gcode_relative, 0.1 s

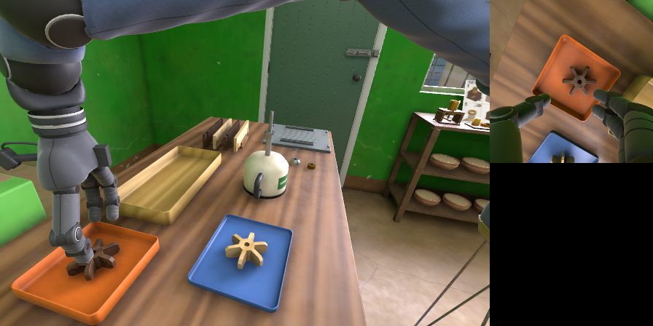R 983 83 104, 0 0 -100, 34 -94 0, 75, tips 0 -49 177, 15 48 178, -15 49 178. Camera 705 354 394, 8 -89 -45, -99 -12 5

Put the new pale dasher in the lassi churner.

G91 G1 X-24.7 Y-5.8 Z3.9 A-0.2 B-0.2 C-2.9 S74.5
